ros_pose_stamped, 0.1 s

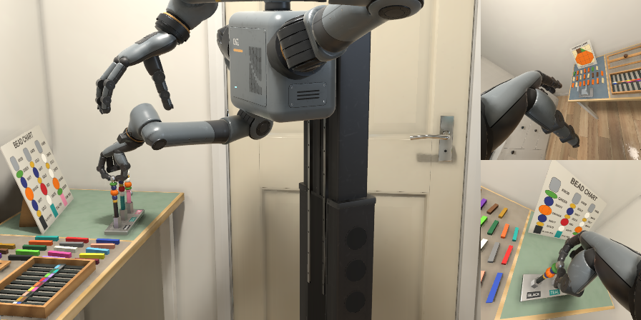R 393 -389 154, 6 -3 -100, 55 -83 6, 3, tips 16 32 107, 25 58 109, 6 45 64, -14 43 56. L 465 275 470, 6 -1 -100, -100 0 -6, 96, tips 17 13 122, 29 -106 123, 6 -107 125, -18 -107 121. Base. Camera 722 1416 639, -36 -90 -23, -93 38 -2
right_pose: {position: {x: 0.3932, y: -0.3892, z: 0.1542}, orientation: {x: 0.956, y: 0.290, z: 0.025, w: 0.024}}
right_gripper: {position: 0.0032}
right_thumb: {thumb_x: 0.0163, thumb_y: 0.0319, thumb_z: 0.1072}
right_index: {index_x: 0.0249, index_y: 0.0578, index_z: 0.1091}
right_middle: {middle_x: 0.0056, middle_y: 0.0452, middle_z: 0.0637}
right_ring: {ring_x: -0.0136, ring_y: 0.0427, ring_z: 0.0562}
left_pose: {position: {x: 0.4646, y: 0.2751, z: 0.4704}, orientation: {x: -0.706, y: 0.707, z: -0.026, w: 0.017}}
left_gripper: {position: 0.0960}
left_thumb: {thumb_x: 0.0169, thumb_y: 0.0126, thumb_z: 0.1220}
left_index: {index_x: 0.0291, index_y: -0.1060, index_z: 0.1235}
left_middle: {middle_x: 0.0056, middle_y: -0.1069, middle_z: 0.1246}
left_ring: {ring_x: -0.0180, ring_y: -0.1070, ring_z: 0.1210}
base: {forward: 0.0000, left: 0.0000, turn_left: 0.000}

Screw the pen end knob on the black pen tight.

right_pose: {position: {x: 0.3920, y: -0.3866, z: 0.1541}, orientation: {x: 0.995, y: 0.089, z: 0.015, w: 0.029}}
right_gripper: {position: 0.0004}
right_thumb: {thumb_x: 0.0180, thumb_y: 0.0366, thumb_z: 0.1057}
right_index: {index_x: 0.0250, index_y: 0.0537, index_z: 0.1061}
right_middle: {middle_x: 0.0056, middle_y: 0.0453, middle_z: 0.0638}
right_ring: {ring_x: -0.0135, ring_y: 0.0428, ring_z: 0.0561}
left_pose: {position: {x: 0.4644, y: 0.2746, z: 0.4704}, orientation: {x: -0.706, y: 0.707, z: -0.026, w: 0.017}}
base: {forward: 0.0000, left: -0.0002, turn_left: 0.000}
